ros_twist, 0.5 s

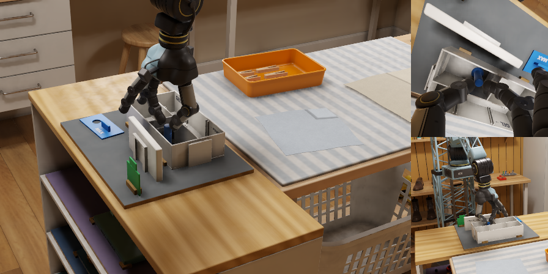R 748 -179 88, -2 8 -100, -15 98 8, 15, tips 0 -21 174, 30 101 174, 0 17 177, -30 101 174. Camera -104 -1151 755, 62 62 -48, 72 -70 2

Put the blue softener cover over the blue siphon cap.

twist: {linear: {x: -0.037, y: 0.082, z: 0.061}, angular: {x: 0.02, y: -0.01, z: 0.61}}
gripper: {position: 0.058}
thumb: {thumb_x: 0.000, thumb_y: -0.041, thumb_z: 0.002}
index: {index_x: 0.000, index_y: 0.043, index_z: -0.031}
middle: {middle_x: 0.000, middle_y: 0.040, middle_z: 0.001}
ring: {ring_x: 0.000, ring_y: 0.043, ring_z: -0.031}
